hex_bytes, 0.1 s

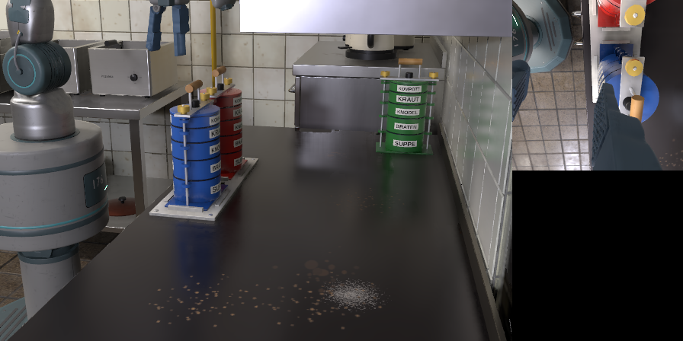R -179 168 1378, 0 100 -1, 86 -1 -51, 63. Base. Camera 505, 0 32 95, 100 0 0

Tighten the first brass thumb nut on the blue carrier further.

done
